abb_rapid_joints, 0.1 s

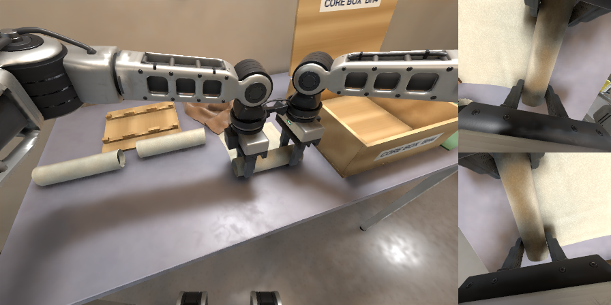R joints 95 38 -105 100 94 -79 -46, 441 -154 26, -4 -1 -100, 95 30 -4, 43. L joints 91 7 -99 88 93 -81 7, 405 -39 27, -4 -1 -100, -95 -29 4, 43. Torso joints 377. Base. Head 0 49. Camera 119 0 397, 66 0 -75, 0 -100 0
T_ROB_R: MoveAbsJ [94.8,37.7,-104.8,99.8,93.5,-79.4,-46.2], vmax, fine, tool0;
T_ROB_R: g_MoveTo 43.1;
T_ROB_L: MoveAbsJ [90.6,7.5,-99.0,88.3,93.3,-80.8,7.5], vmax, fine, tool0;
T_ROB_L: g_MoveTo 43.2;
Set_torso [376.7];
Set_base [0.0,0.0,0.0];
Set_head [-0.1,48.7];

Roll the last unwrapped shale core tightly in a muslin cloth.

T_ROB_R: MoveAbsJ [94.6,36.2,-104.4,96.6,96.7,-82.4,-48.2], vmax, fine, tool0;
T_ROB_R: g_MoveTo 38.2;
T_ROB_L: MoveAbsJ [89.5,7.8,-97.6,86.1,96.2,-81.9,4.6], vmax, fine, tool0;
T_ROB_L: g_MoveTo 38.4;
